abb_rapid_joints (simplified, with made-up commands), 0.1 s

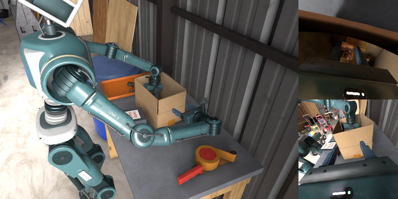R joints 42 32 -24 50 117 -101 85, 515 -216 971, -13 97 -19, 99 13 -1, 70. L joints 65 17 -85 67 77 -85 146, 485 83 831, -18 -1 -98, 98 10 -18, 45. Torso joints 456. Base. Camera 41 -947 1609, 32 76 -56, 92 -39 -1
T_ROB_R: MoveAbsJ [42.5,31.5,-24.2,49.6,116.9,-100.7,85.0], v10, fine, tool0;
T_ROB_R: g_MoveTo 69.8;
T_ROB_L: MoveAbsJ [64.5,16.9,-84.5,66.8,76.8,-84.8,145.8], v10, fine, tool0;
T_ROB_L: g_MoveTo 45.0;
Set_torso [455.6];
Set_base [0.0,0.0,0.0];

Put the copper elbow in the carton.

T_ROB_L: g_MoveTo 61.0;
Set_base [0.1,-0.1,0.0];
